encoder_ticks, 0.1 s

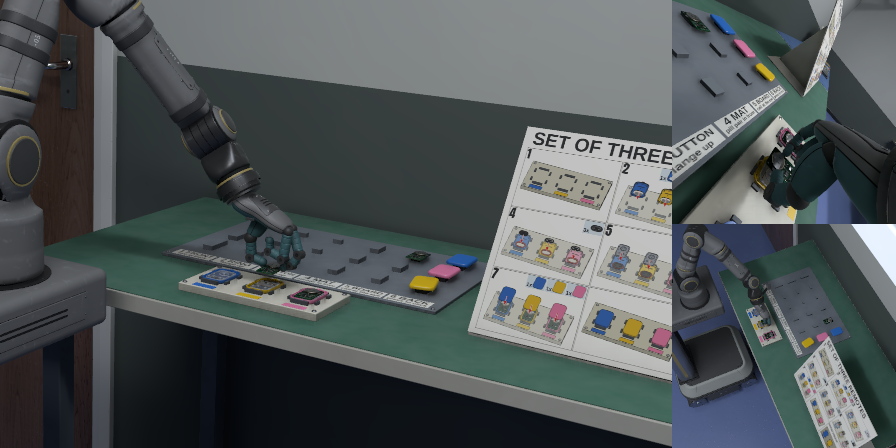R joints -5 16 -38 130 -54 26 107, 337 -265 30, 1 0 -100, 2 -100 0, 13, tips 14 21 91, 15 56 92, 5 37 54. Torso joints 484. Base. Camera -993 -1041 503, 86 44 -25, 47 -88 6
1995,2235,1620,3527,1429,2347,3262,13,14,21,91,15,56,92,5,37,54,484,0,0,2048

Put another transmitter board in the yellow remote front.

1982,2231,1607,3551,1404,2339,3290,0,14,23,90,15,51,90,5,37,55,484,0,0,2048
